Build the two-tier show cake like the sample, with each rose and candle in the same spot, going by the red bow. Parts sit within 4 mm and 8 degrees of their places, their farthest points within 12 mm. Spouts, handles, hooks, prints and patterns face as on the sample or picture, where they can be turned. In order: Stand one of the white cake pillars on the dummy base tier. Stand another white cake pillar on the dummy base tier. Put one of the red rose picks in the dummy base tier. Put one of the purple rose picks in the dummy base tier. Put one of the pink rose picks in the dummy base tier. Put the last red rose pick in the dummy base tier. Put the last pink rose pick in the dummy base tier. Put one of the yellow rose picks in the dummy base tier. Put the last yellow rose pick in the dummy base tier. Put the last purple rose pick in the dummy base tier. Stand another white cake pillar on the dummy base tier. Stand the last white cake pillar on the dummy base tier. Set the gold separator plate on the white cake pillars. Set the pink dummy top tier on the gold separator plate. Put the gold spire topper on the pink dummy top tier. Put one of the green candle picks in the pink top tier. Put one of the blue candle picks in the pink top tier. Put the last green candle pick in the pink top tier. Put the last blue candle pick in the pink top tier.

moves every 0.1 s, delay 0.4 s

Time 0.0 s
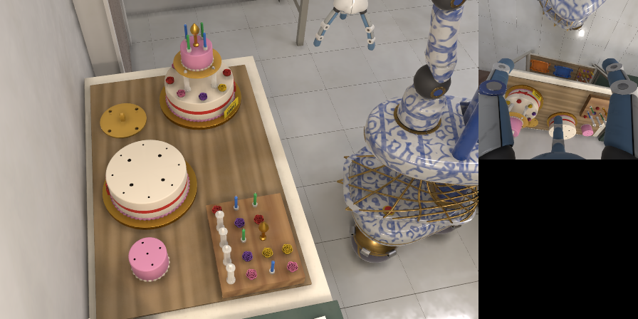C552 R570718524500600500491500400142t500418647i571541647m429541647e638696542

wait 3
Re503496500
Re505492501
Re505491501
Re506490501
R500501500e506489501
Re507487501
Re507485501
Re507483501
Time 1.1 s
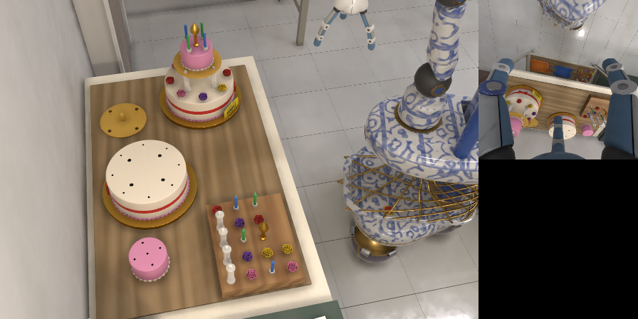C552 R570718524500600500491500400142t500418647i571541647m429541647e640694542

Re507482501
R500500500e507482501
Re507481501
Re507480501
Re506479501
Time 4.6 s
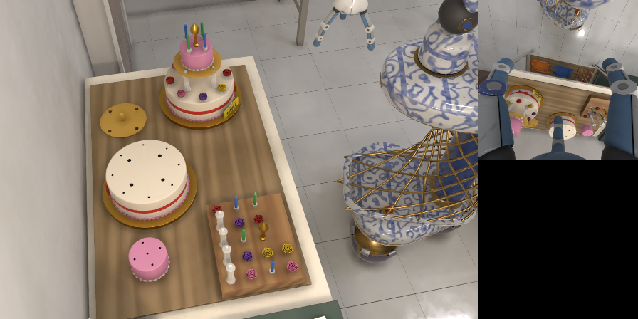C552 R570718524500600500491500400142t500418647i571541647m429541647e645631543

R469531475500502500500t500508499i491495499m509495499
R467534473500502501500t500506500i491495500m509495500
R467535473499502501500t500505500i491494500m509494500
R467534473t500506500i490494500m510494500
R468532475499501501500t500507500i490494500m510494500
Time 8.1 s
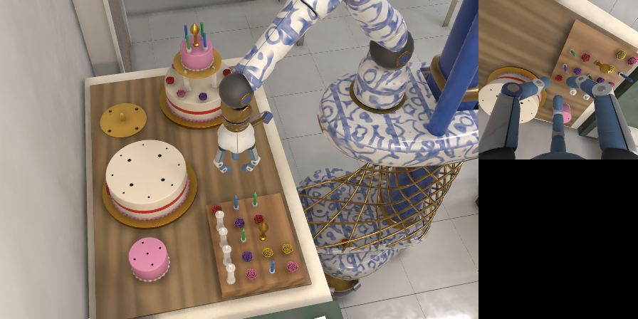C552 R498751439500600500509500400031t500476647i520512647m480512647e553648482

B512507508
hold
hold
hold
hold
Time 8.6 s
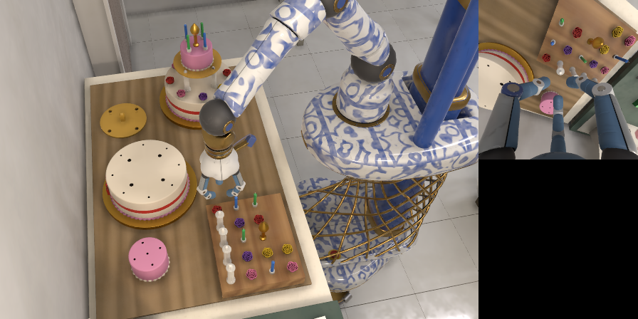C552 R489751420500600500515500401031t500476647i520512647m480512647e542648468

hold
hold
R500501500
R500509500
R499518499
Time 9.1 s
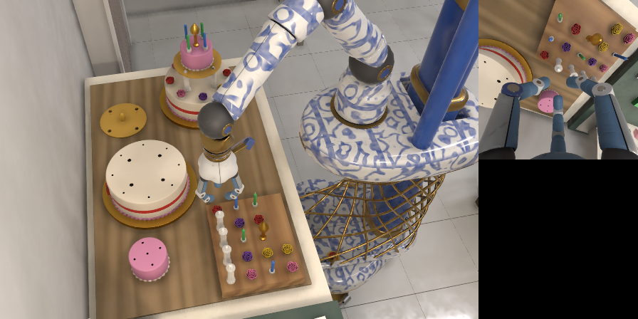C552 R489751417500600500516500401031t500476647i520512647m480512647e541648467

R499526499500501500500
R499529499
R500525499500501500500
R500517500
R500510500
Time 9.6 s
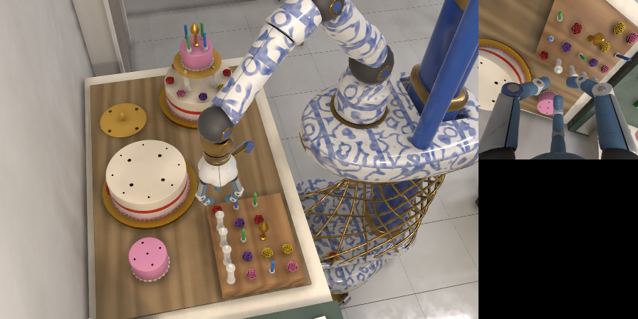C552 R488754417500600500516500401031t500476647i520512647m480512647e539650466

R500506500
hold
hold
hold
R500500500
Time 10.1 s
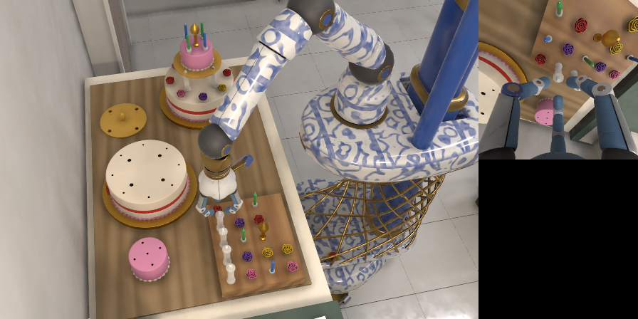C552 R488766417500600500515500401031t500476647i520512647m479512647e535654463

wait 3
R500507500
R501515500
R501523500500500499500
R501527501
R500523500
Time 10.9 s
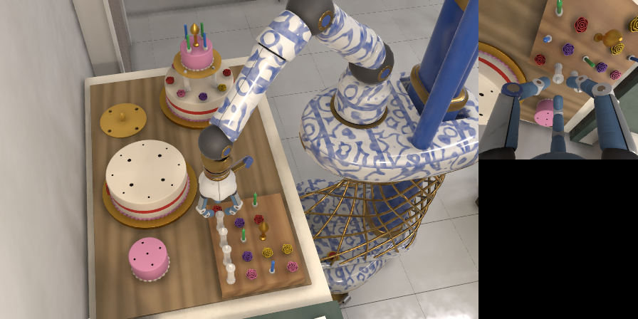C552 R488767417500600500515500401031t500476647i520512647m479512647e535655462

R500515500
R500507500
hold
hold
hold
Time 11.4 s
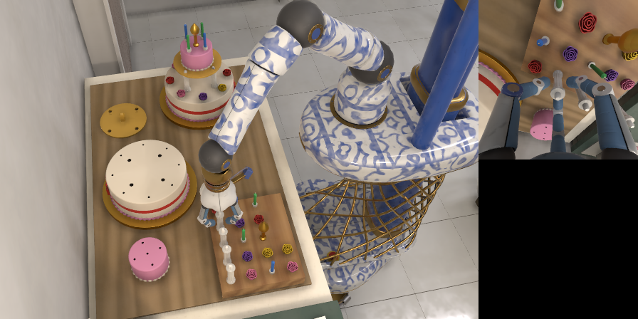C552 R488779417501600500515500401031t500476647i520512647m479512647e530660459

Rt500505500i496498500m504498500
hold
Rt500505500i496498500m504498500
Rt500505500i496497500m504497500
Rt500505500i496497500m504497500
Rt500505500i496497500m504497500
Rt500505500i495498500m505498500
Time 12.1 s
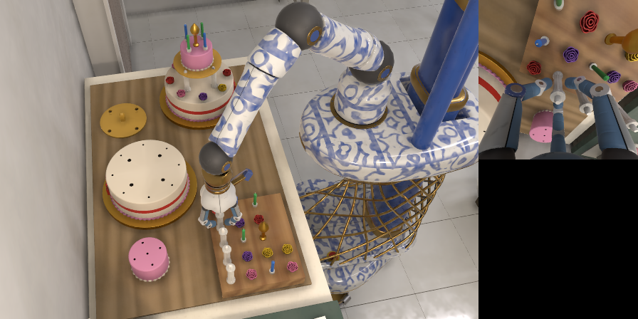C552 R488780417501600500515500401024t500481647i518510647m482510647e530661459

Rt500501500i497499500m501500500
Rt500506497i492496496m508496496
Rt500512493i485491490m515491490
Rt500516491i480488486m521488486
hold
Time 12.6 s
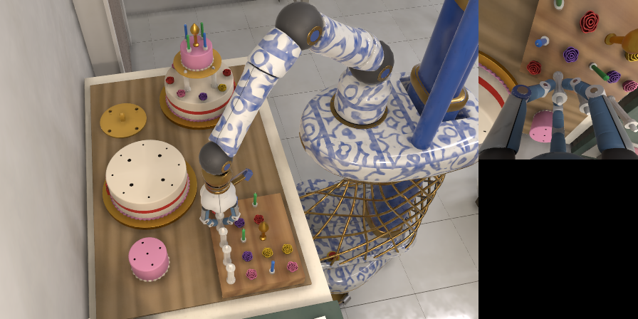C552 R488780417500600500515500401013t500487647i513507647m487507647e530661459

hold
hold
R500490500
R499479501
R496466504500501500500
R489459509500503500500
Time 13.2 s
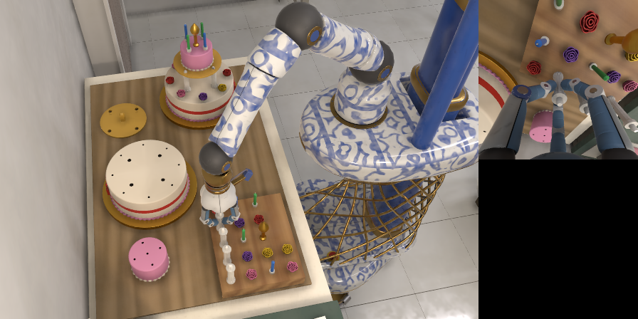C552 R488780417501600500515500401010t500488646i512506646m488507646e530661459

R475461519500506500500
R463470529500508500500
R456477534500509500500
R454482535500509500500
R454486534500509500500
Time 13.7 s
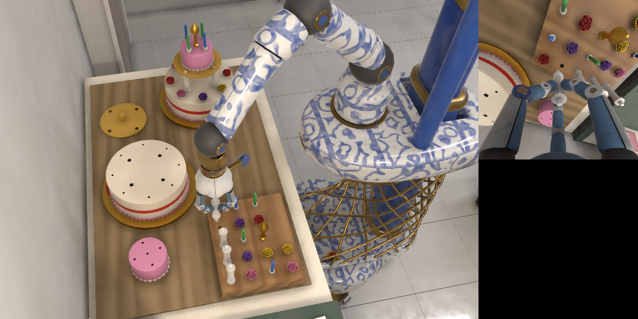C552 R486767418500600500513500401010t500488646i512506646m488507646e534655463

R455488534500509500500
R461493530500507501500
R470499523500505501500
R482505514
R491509507
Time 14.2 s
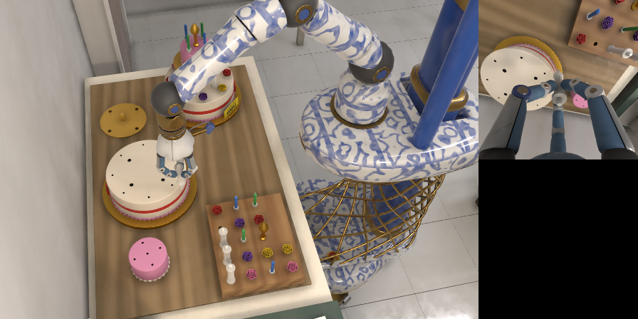C552 R463755435500600500497500400010t500488646i512506646m488507646e527657472

R497509502
R499506500
R500503500
hold
R501500500
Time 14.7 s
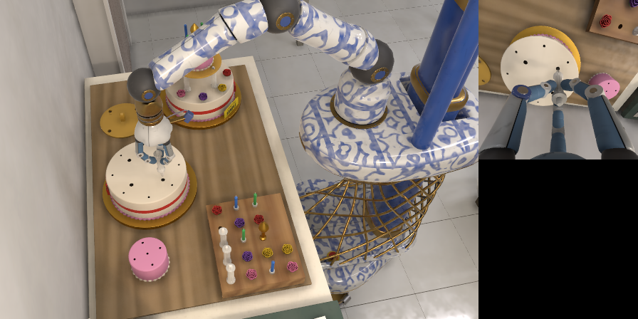C552 R449756446500600500489500401010t500488646i512506646m488507646e520663476

hold
hold
hold
R500503499
R500506499
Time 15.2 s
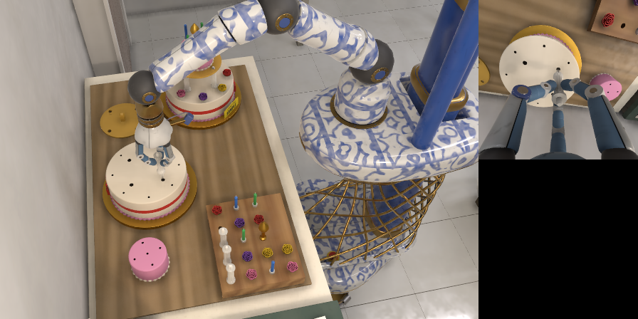C552 R449757446500600500489500401010t500488646i512506646m488507646e519664475

R500507500
R500507500
R501508500
R501509500
R500510501
R500513502
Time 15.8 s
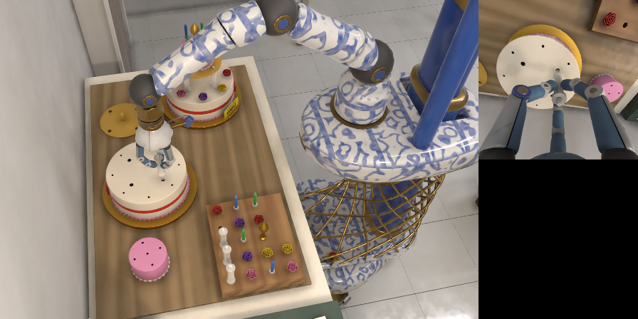C552 R449759445500600500489500401010t500488646i512506646m488507646e519665475

R500515501
R500516500i481490488m519488488
R500515500
R500514500
hold
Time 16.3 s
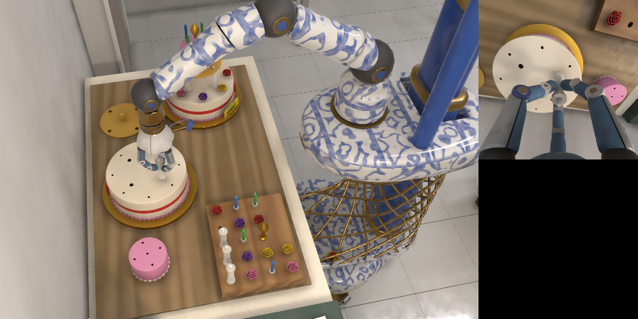C552 R449763446499600500489499401010t500488646i512506646m488507646e518666475

R501507500
hold
hold
R500503500t500508497i490494495m510494495
R500500500t500501500i499500500m501500500
R500500500t500499500i501500500m499500500
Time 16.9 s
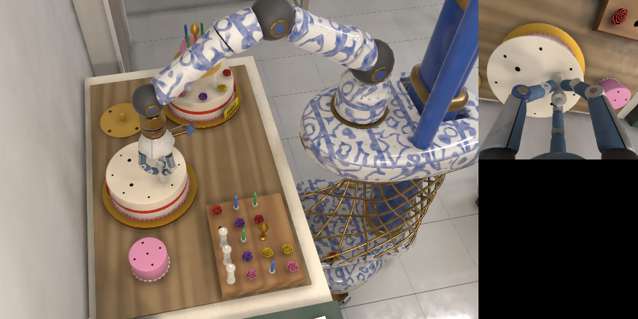C552 R449767446499600500489499401009t500488646i511506646m488506646e516668475

Rt500499499i501501499m499501499
Rt500498499i501501499m499501499
Rt500498500i502501500m498501500
Rt500491500i507504500m493504500
Ri506504501
Rt500494500m496503500
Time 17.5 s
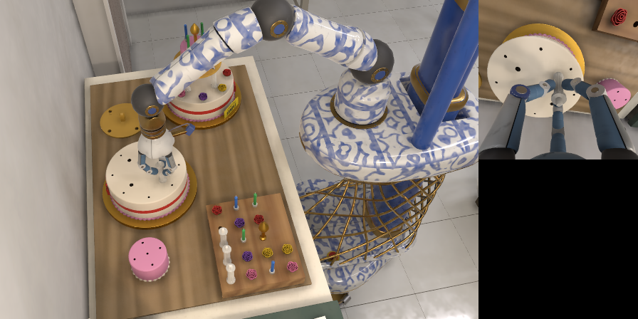C552 R449767446500600500489500401014t500486646i513507646m486508646e517668475

R500498500m499501501
R500489500
R501479499
R506469493500501500500
R512464483500502500500
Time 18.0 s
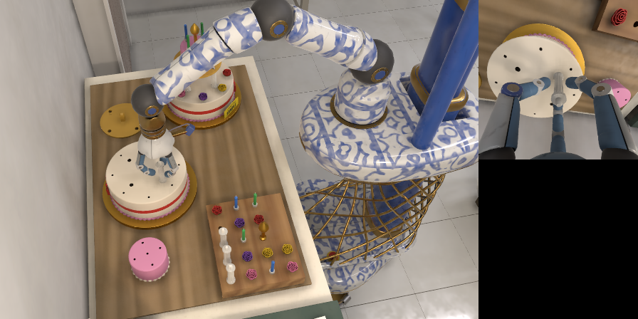C552 R449767446500600500489500401030t500477646i519511646m480511646e517668475

R522475468500504500500
R531491456500505500500
R535502450500506500500
R535506449500506500500
R535508450500506500500e516500472
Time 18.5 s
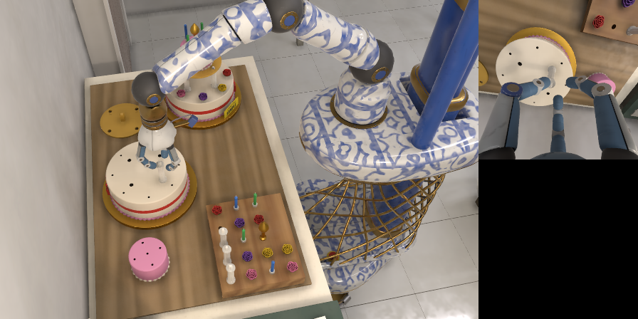C552 R452753441499600500487499401030t500477646i520512647m480511647e521662474

R535508450500506500500
R536508449500506500500
R535509451500506500500
R534510451499506500500
R533511452499506500500
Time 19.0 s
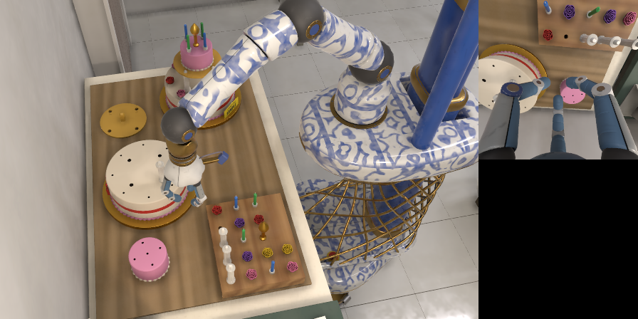C552 R472755414499600500476500403030t500477646i520512647m480511647e530659462

R529512459500504500500
R523513468500503500500
R514512480
R507511489
R503509495499500500500
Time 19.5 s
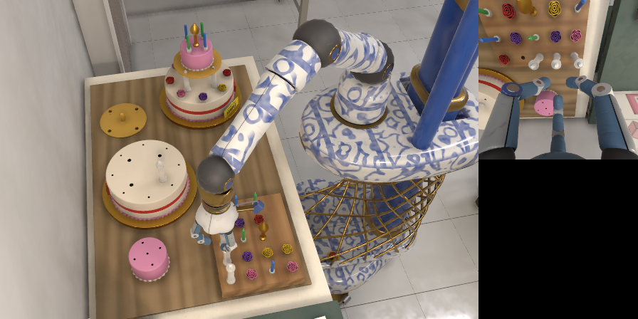C552 R491760388498600500465500406030t500477646i520512647m480511647e538663447

R501506499
R500503501
hold
hold
hold
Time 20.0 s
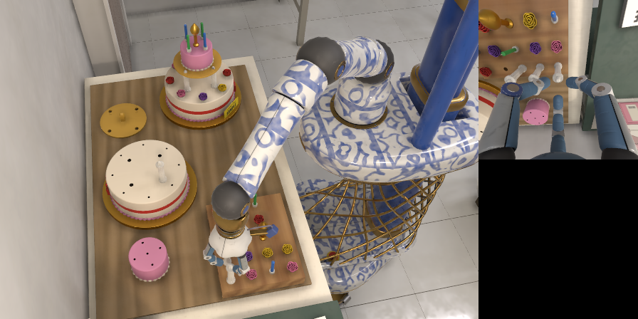C552 R496766380498600500463500407030t500477646i520512647m480511647e540668440

hold
R500507500
R500516500
R500524500500500501500
R500527500
R500523500
R500515500
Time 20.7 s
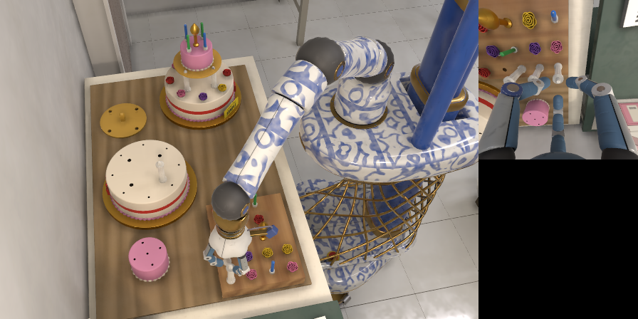C552 R496768380498600500463499407030t500477646i520512647m480511647e539669440

hold
R500501500
R500500500
hold
Rt500502500i498498500m503499500
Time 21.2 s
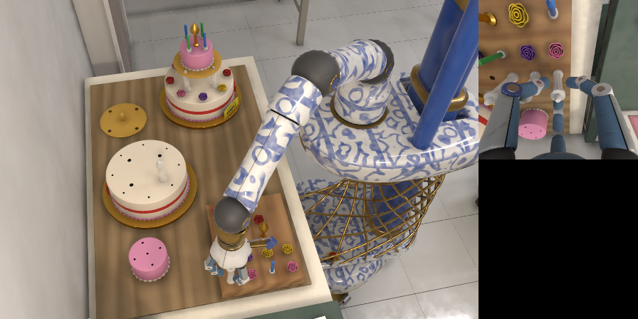C552 R496780380497600500463499407030t500477646i520512647m480511647e538674437

Rt500504500i496497500m505497500
Rt500504500
Rt500504500i496498500m505497500
Rt500504500i496498500m505497500
Rt500504500i496498500m505497500
Rt500504501i495497500m505497500
Rt500504501i495497500
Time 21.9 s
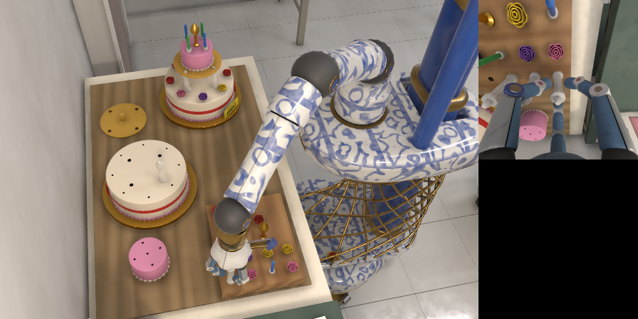C552 R496780380497600500463499407024t500480646i517510647m483510647e538674437

Rt500503498i495497497m506497496
Rt500509494i488493492m513492491
Rt500514491i481489487m520489486
Rt500515492i480489487m520489487
hold
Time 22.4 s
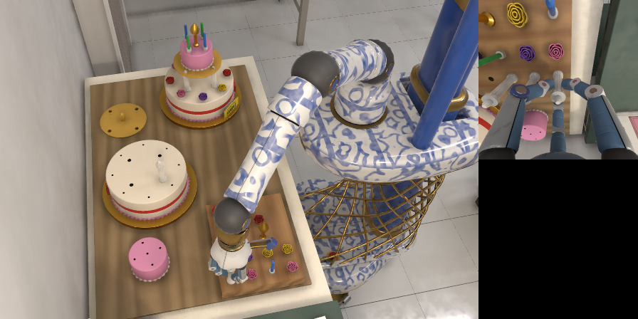C552 R496780380497600500463499407013t500485648i513507648m488507648e538674437

hold
R500490500
R500477501
R499462502
R496452505
